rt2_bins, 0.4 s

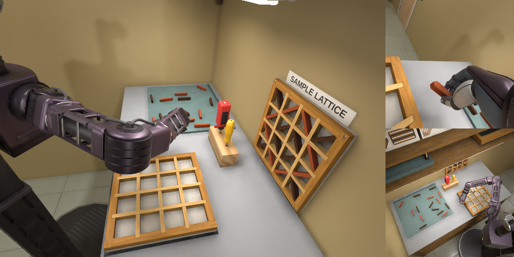R 308 -322 92, 2 16 -99, 35 92 16, 8, tips 13 28 105, 20 48 106, 5 49 105, -8 35 48, -18 34 44. Base. Camera -169 -704 614, 72 33 -61, 45 -89 5

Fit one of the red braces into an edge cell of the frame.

0 71 110 116 142 127 164 255 128 128 128 128 128 128 128 128 128 128 128 128 128 128 128 128 128 128
